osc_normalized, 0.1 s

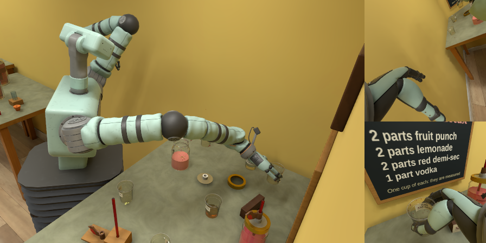R 758 -319 106, 77 0 -64, 1 -100 0, 44, tips 13 11 104, 18 66 105, 3 68 105. L 131 434 260, 0 0 -100, -100 0 0, 81, tips 13 10 103, 18 -89 104, 3 -89 105. Camera 240 -990 759, 19 84 -51, 98 -19 5

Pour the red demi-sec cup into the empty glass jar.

[0.042, -0.064, -0.088, 0.000, 0.000, 0.000, 0.28, 0.000, 0.000, 0.000, 0.000, 0.000, 0.000, 0.000, 0.000, 0.000, 0.000, 0.000, 0.000, 0.000, 0.000, 0.000, -1.00, 0.000, 0.000, 0.000, 0.000, 0.000, 0.000, 0.000, 0.000, 0.000]
